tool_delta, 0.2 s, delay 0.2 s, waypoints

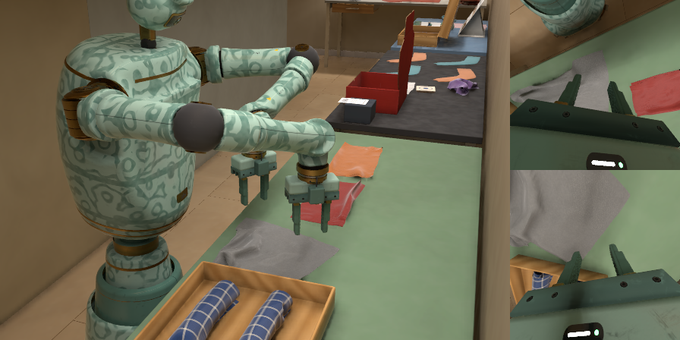R 122 605 1146, 0 100 -1, 98 0 17, 52. L -5 630 1362, 0 100 0, 83 0 55, 50. Base. Camera 1512, 0 38 93, 100 0 0

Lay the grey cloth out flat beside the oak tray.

R510511514500500485497 L503497510500500490500 B500499500
